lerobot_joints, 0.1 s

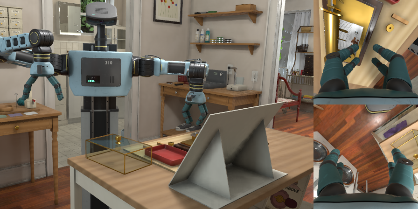R joints 113 56 -96 106 -74 99 144, 447 -235 241, 0 0 -100, 7 100 0, 112, tips 19 -66 131, 19 66 131, -19 66 131, -19 -66 131. L joints 83 82 -82 107 -90 92 -104, 426 397 128, 0 0 -100, -64 -77 0, 30, tips 18 23 131, 19 -23 131, -19 -23 132, -19 23 131. Torso joints 674. Base. Camera 1703 -63 435, -96 21 -18, 21 98 3
{"right_j1.pos": 112.7, "right_j2.pos": 56.4, "right_j3.pos": -95.9, "right_j4.pos": 106.2, "right_j5.pos": -74.3, "right_j6.pos": 98.9, "right_j7.pos": 144.4, "right_grip.pos": 100, "right_thumb_x.pos": 18.6, "right_thumb_y.pos": -65.9, "right_thumb_z.pos": 131.2, "right_index_x.pos": 18.6, "right_index_y.pos": 65.7, "right_index_z.pos": 131.2, "right_middle_x.pos": -18.6, "right_middle_y.pos": 65.7, "right_middle_z.pos": 131.2, "right_ring_x.pos": -18.6, "right_ring_y.pos": -65.7, "right_ring_z.pos": 131.2, "left_j1.pos": 83.3, "left_j2.pos": 81.7, "left_j3.pos": -81.5, "left_j4.pos": 107.5, "left_j5.pos": -90.2, "left_j6.pos": 92.0, "left_j7.pos": -103.9, "left_grip.pos": 27, "left_thumb_x.pos": 18.4, "left_thumb_y.pos": 23.2, "left_thumb_z.pos": 131.1, "left_index_x.pos": 18.6, "left_index_y.pos": -23.0, "left_index_z.pos": 130.9, "left_middle_x.pos": -18.6, "left_middle_y.pos": -22.7, "left_middle_z.pos": 131.5, "left_ring_x.pos": -18.6, "left_ring_y.pos": 22.9, "left_ring_z.pos": 131.2, "t1.pos": 673.9, "forward.pos": 0.0, "left.pos": 0.0, "turn_left.pos": 0.0}

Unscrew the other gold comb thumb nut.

{"right_j1.pos": 112.7, "right_j2.pos": 56.4, "right_j3.pos": -96.0, "right_j4.pos": 106.2, "right_j5.pos": -74.3, "right_j6.pos": 98.9, "right_j7.pos": 144.4, "right_grip.pos": 100, "right_thumb_x.pos": 18.6, "right_thumb_y.pos": -65.8, "right_thumb_z.pos": 131.2, "right_index_x.pos": 18.6, "right_index_y.pos": 65.7, "right_index_z.pos": 131.2, "right_middle_x.pos": -18.6, "right_middle_y.pos": 65.7, "right_middle_z.pos": 131.2, "right_ring_x.pos": -18.6, "right_ring_y.pos": -65.7, "right_ring_z.pos": 131.2, "left_j1.pos": 83.0, "left_j2.pos": 82.4, "left_j3.pos": -81.3, "left_j4.pos": 101.8, "left_j5.pos": -90.7, "left_j6.pos": 91.9, "left_j7.pos": -141.0, "left_grip.pos": 27, "left_thumb_x.pos": 18.1, "left_thumb_y.pos": 23.1, "left_thumb_z.pos": 130.9, "left_index_x.pos": 18.6, "left_index_y.pos": -23.1, "left_index_z.pos": 130.9, "left_middle_x.pos": -18.6, "left_middle_y.pos": -22.5, "left_middle_z.pos": 131.5, "left_ring_x.pos": -18.6, "left_ring_y.pos": 22.8, "left_ring_z.pos": 131.2, "t1.pos": 674.1, "forward.pos": 0.0, "left.pos": 0.0, "turn_left.pos": 0.0}
